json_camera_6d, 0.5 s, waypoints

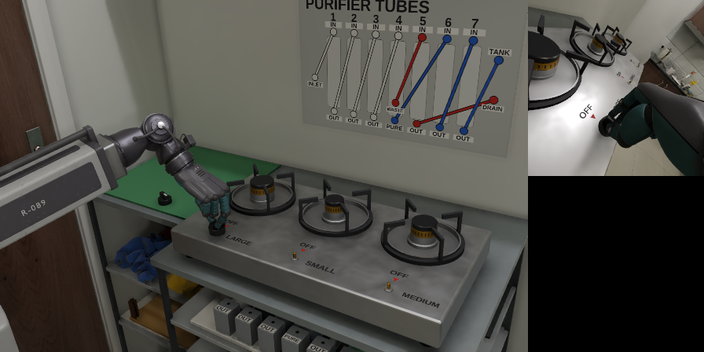R -103 96 1176, 10 90 43, 87 13 -47, 7, tips 16 36 121, 23 59 122, 5 56 122, -8 29 64, -17 31 56. Base. Camera 706, -7 -90 -44
{"arm": {"position": [-0.103, 0.096, 1.176], "rotation": [0.480, -0.420, 0.770, 0.872, 0.128, -0.473], "gripper": 0.007, "thumb": [0.016, 0.036, 0.121], "index": [0.023, 0.059, 0.122], "middle": [0.005, 0.056, 0.122], "ring": [-0.008, 0.029, 0.064], "little": [-0.017, 0.031, 0.056]}, "base": [0.000, 0.000, 0.000]}

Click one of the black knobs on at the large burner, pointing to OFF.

{"arm": {"position": [-0.104, 0.104, 1.180], "rotation": [0.438, -0.423, 0.793, 0.894, 0.111, -0.434], "gripper": 0.000, "thumb": [0.016, 0.056, 0.113], "index": [0.022, 0.051, 0.120], "middle": [0.005, 0.045, 0.117], "ring": [-0.009, 0.029, 0.063], "little": [-0.016, 0.031, 0.057]}, "base": [0.000, 0.000, 0.000]}
